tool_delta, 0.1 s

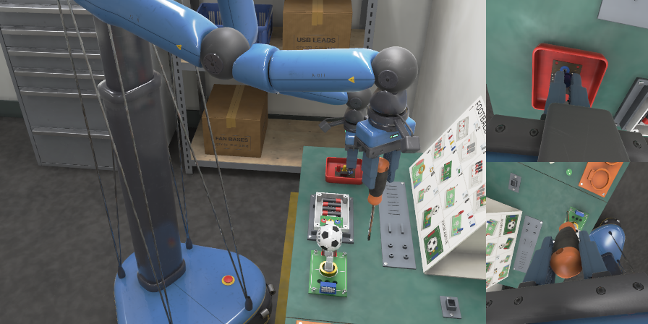R 235 659 826, 0 100 -1, -91 0 -41, 33. L 291 999 1325, 1 100 0, -16 0 -99, 10. Base. Camera 1045, -2 60 80, 100 3 0

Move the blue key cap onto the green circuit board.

R500500499500500500467 L496528480500500500498 B500500500
